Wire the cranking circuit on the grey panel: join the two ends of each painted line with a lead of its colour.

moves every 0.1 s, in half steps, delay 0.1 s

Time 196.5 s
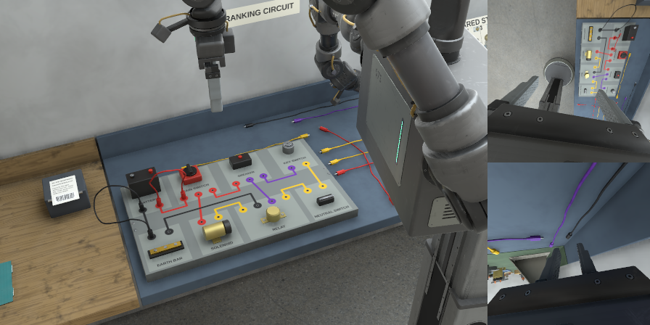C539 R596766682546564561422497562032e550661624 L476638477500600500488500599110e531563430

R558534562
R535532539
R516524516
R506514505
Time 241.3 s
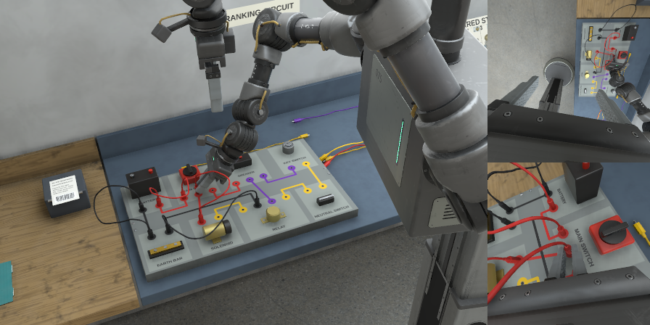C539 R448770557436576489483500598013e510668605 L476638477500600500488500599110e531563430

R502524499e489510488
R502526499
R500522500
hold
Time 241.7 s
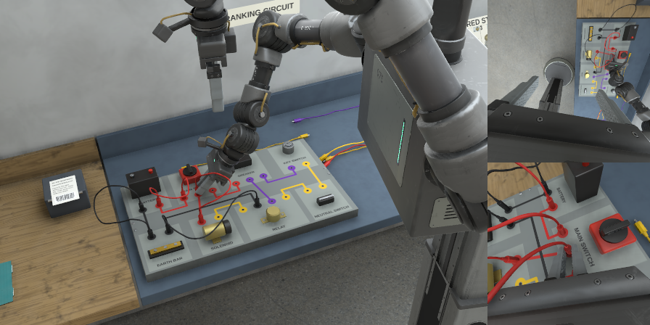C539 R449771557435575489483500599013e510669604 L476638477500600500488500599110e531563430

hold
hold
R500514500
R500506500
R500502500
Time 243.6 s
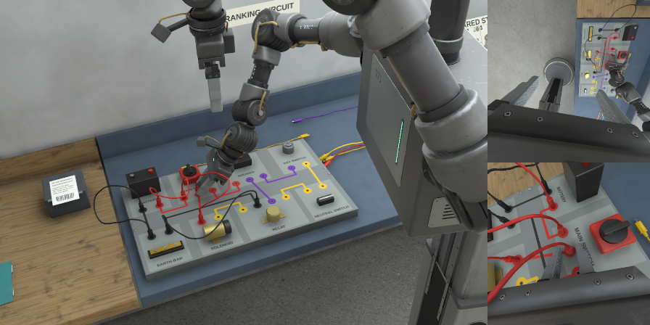C539 R449771557437577489482500598028e510669605 L476638477500600500488500599110e531563430

R544456525
R575442545502500499500
R600440560506498491500
R614450570510498479500
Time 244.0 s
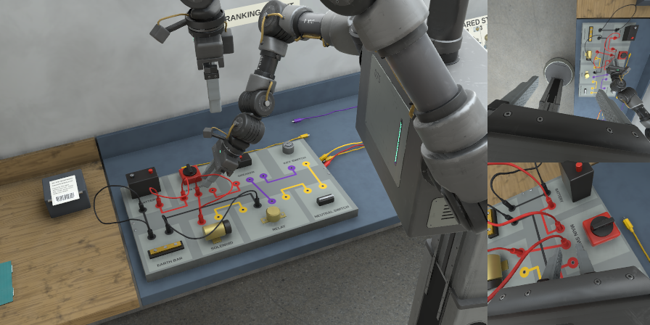C539 R456764561437577489482500598028e517663612 L475638477500600500488500599110e531563430

R619464573513498469500
R616476573515498463500
R611486569518498456500
R610492567519498450500
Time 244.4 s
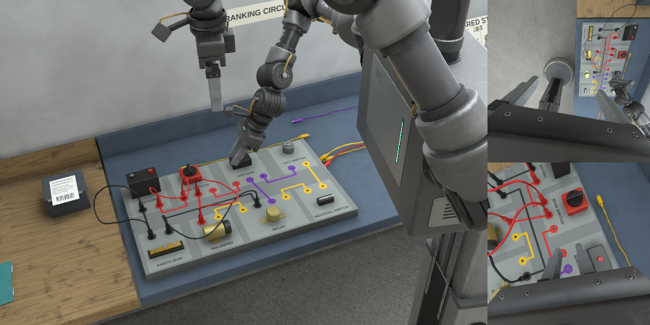C539 R481756576454589495480495598028e537650623 L476638477500600500488500599110e531563430

R613498568520498447500
R614500570520498445500
R616504568521496442500
R614504567519496440500
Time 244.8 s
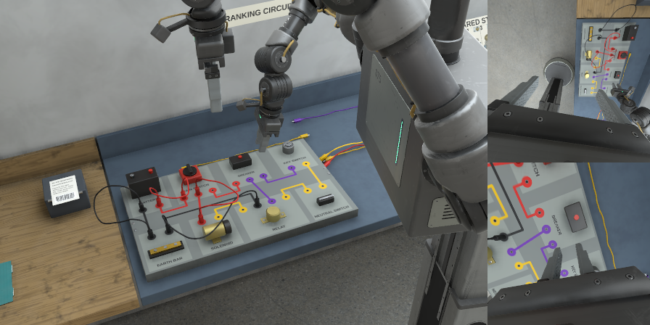C539 R499755587481598505476491597028e541648624 L475638477500600500488500599110e531563430

R616508566518496439500
R618508564518494439500
R622508564518492441500e464516486
R624508563517492444500e464516486
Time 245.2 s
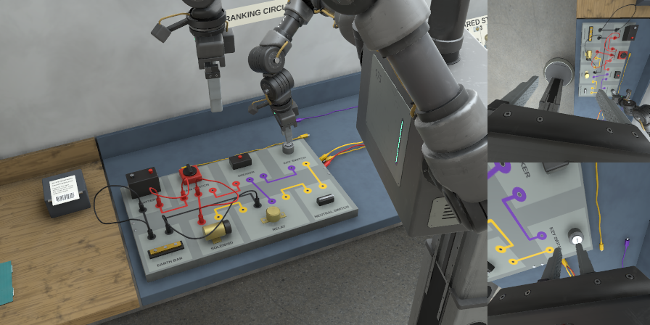C539 R521756599518597516469490595028e537649623 L475638477500600500488500599110e531563430

R625508562515492448500
R630510561515492451500
R633508559513492455500
R634508556511492460500
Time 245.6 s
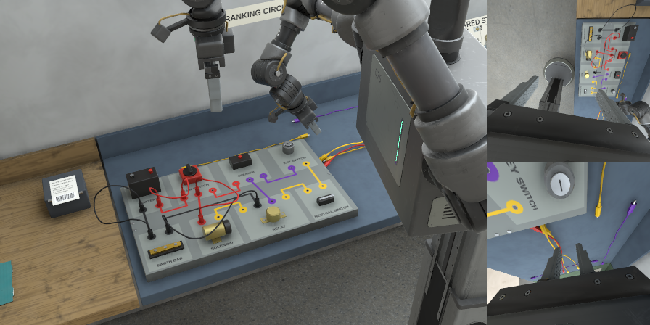C539 R548758612551581528460493591028e532654621 L475638477500600500488500599110e531563430

R636508556510494466500
R637508554509494472500
R639508552507494475500e536528507
R639508550505494482500e548524510
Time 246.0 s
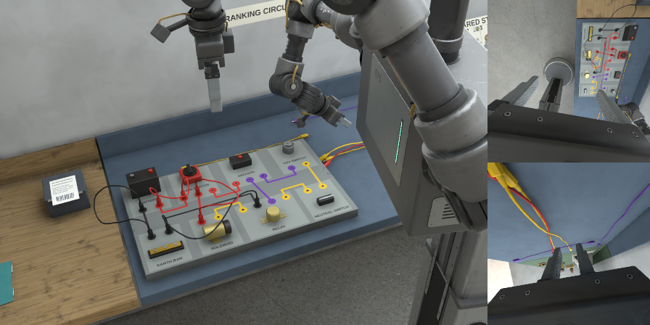C539 R574760623566566536455497589028e536659621 L475638477500600500488500599110e531563430

R639508550504494488500e558516513
R639510550501494494500
R641514549497494499500
R640518547495494506500
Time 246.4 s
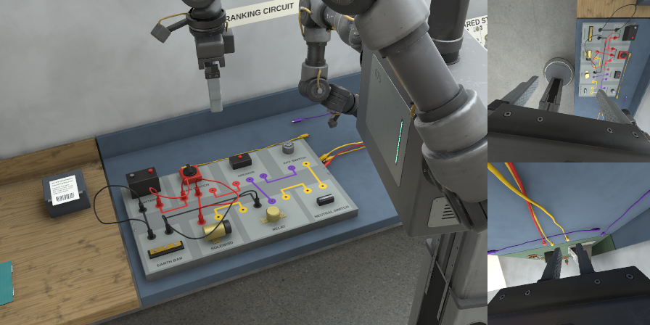C539 R600762633569560539451499587028e546662623 L475638477500600500488500599110e531563430

R631522545496496508500e548510506
R620528546495496506500
R595536542
R563538532497498502500
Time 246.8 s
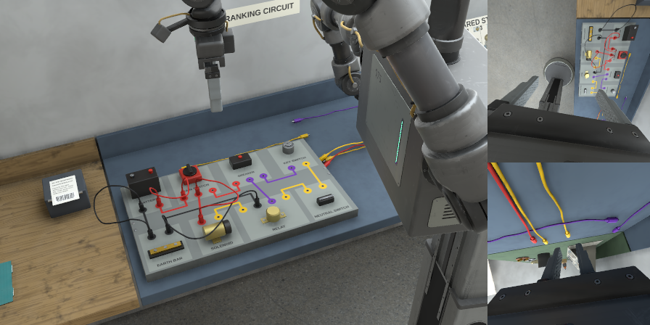C539 R625767642566564540449500586028e553667623 L476638477500600500488500599110e531563430

R534532520e520534491
R512520511
R503508505
hold
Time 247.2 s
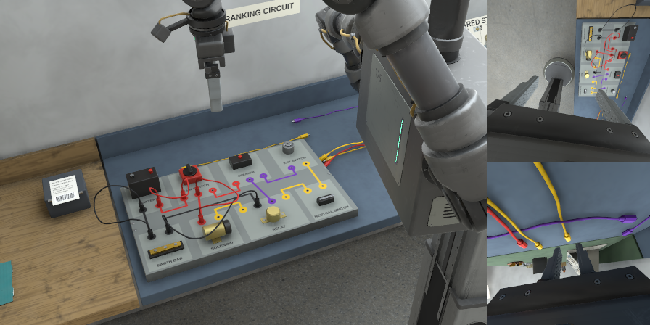C539 R631773646566564540448500586028e556672622 L475638477500600500488500599110e531563430

R500500500
hold
hold
R509508503
R518518509
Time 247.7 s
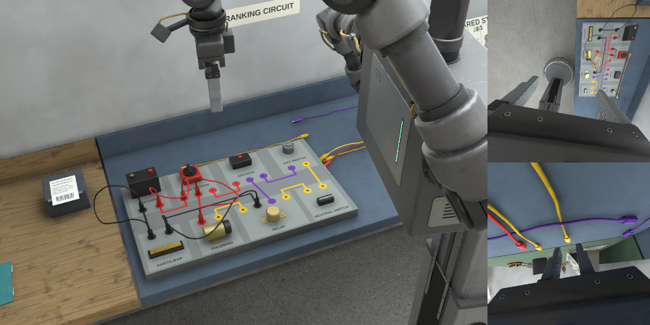C539 R631773646565564540448500586028e556672622 L475638477500600500488500599110e531563430

R525528512500502500500
R525530512
R520528511
R516522509
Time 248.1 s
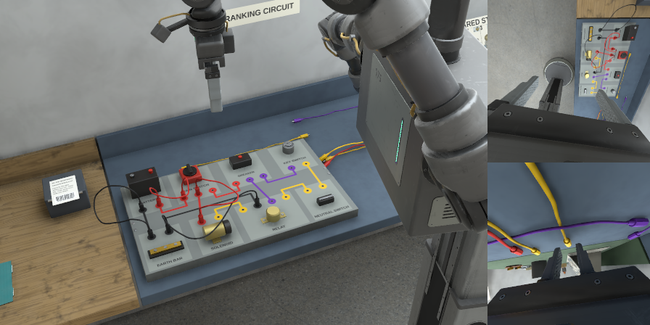C539 R636778648566564539449500586028e558679619 L476638477500600500488500599110e531563430

R508514504
hold
hold
R502500499500500500472
